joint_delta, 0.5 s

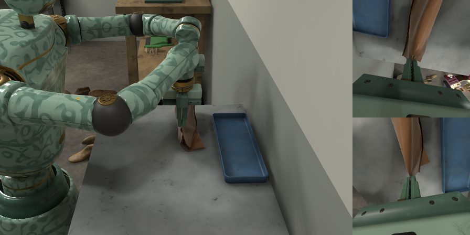R joints 106 21 -84 83 -130 119 111, 572 -84 111, 0 0 -100, 100 2 0, 2. L joints 103 25 -78 81 -137 125 103, 592 130 115, 0 0 -100, -100 -2 0, 3. Torso joints 201. Base. Camera 568 -981 704, -1 84 -54, 100 2 0

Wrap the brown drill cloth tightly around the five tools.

R500500500501500500501498 L500500500499500500499499 B500500500
